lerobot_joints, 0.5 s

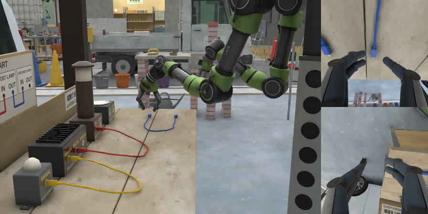R joints -4 1 124 -35 -82 -127, 539 -262 951, 33 -3 -94, -57 79 -22, 46, tips 0 -32 146, 12 31 147, -12 31 147. L joints -19 19 89 -24 -71 -128, 645 56 871, 14 -17 -98, 88 47 4, 38, tips 0 28 145, 12 -28 146, -12 -27 146. Torso joints 617. Base. Camera -399 1438 1290, 56 -79 -23, -82 -58 -1
{"right_j1.pos": -3.7, "right_j2.pos": 0.5, "right_j3.pos": 124.1, "right_j4.pos": -35.3, "right_j5.pos": -81.6, "right_j6.pos": -126.8, "right_grip.pos": 37, "right_thumb_x.pos": 0.0, "right_thumb_y.pos": -32.4, "right_thumb_z.pos": 145.7, "right_index_x.pos": 11.5, "right_index_y.pos": 31.2, "right_index_z.pos": 146.6, "right_middle_x.pos": -11.5, "right_middle_y.pos": 31.2, "right_middle_z.pos": 146.6, "left_j1.pos": -18.8, "left_j2.pos": 19.3, "left_j3.pos": 88.7, "left_j4.pos": -23.9, "left_j5.pos": -70.7, "left_j6.pos": -128.3, "left_grip.pos": 30, "left_thumb_x.pos": 0.0, "left_thumb_y.pos": 28.1, "left_thumb_z.pos": 145.3, "left_index_x.pos": 11.5, "left_index_y.pos": -27.5, "left_index_z.pos": 146.2, "left_middle_x.pos": -11.5, "left_middle_y.pos": -27.3, "left_middle_z.pos": 146.4, "t1.pos": 616.9, "forward.pos": 0.0, "left.pos": 0.0, "turn_left.pos": 0.0}

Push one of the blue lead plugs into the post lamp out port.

{"right_j1.pos": -3.7, "right_j2.pos": 0.5, "right_j3.pos": 124.1, "right_j4.pos": -35.3, "right_j5.pos": -81.6, "right_j6.pos": -126.8, "right_grip.pos": 37, "right_thumb_x.pos": 0.0, "right_thumb_y.pos": -32.5, "right_thumb_z.pos": 145.8, "right_index_x.pos": 11.5, "right_index_y.pos": 31.6, "right_index_z.pos": 146.7, "right_middle_x.pos": -11.5, "right_middle_y.pos": 31.6, "right_middle_z.pos": 146.7, "left_j1.pos": -17.4, "left_j2.pos": 22.4, "left_j3.pos": 79.9, "left_j4.pos": -20.4, "left_j5.pos": -71.1, "left_j6.pos": -129.0, "left_grip.pos": 18, "left_thumb_x.pos": 0.0, "left_thumb_y.pos": 20.3, "left_thumb_z.pos": 145.3, "left_index_x.pos": 11.5, "left_index_y.pos": -20.2, "left_index_z.pos": 146.1, "left_middle_x.pos": -11.5, "left_middle_y.pos": -18.2, "left_middle_z.pos": 146.4, "t1.pos": 616.9, "forward.pos": 0.2, "left.pos": 0.1, "turn_left.pos": 0.0}
